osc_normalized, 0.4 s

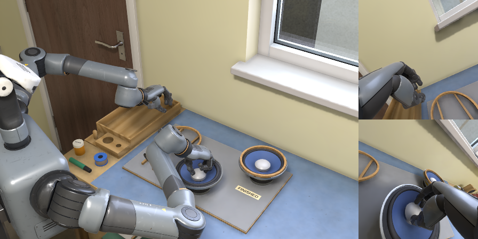R 588 -67 94, 2 1 -100, 97 -25 2, 28, tips 16 24 123, 25 68 124, 6 68 123, -13 40 67. L 652 216 185, 43 -1 -90, -84 -38 -40, 19, tips 17 -29 123, 25 -65 124, 6 -64 125, -13 -40 67. Base. Camera -145 -1007 1193, 46 66 -59, 80 -60 -4

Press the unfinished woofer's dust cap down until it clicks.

[0.029, 0.008, 0.124, 0.000, -0.020, -0.002, 0.44, 0.009, 0.005, -0.003, 0.000, 0.000, 0.000, 0.000, 0.000, 0.000, 0.000, 0.000, 0.000, 0.000, 0.000, 0.000, 0.000, 0.000, 0.000, 0.61, 0.000, 0.000, 0.000, 0.000, 0.000, 0.000, 0.000, 0.000, 0.000, 0.000, 0.000, 0.000, 0.000, 0.000, 0.000]
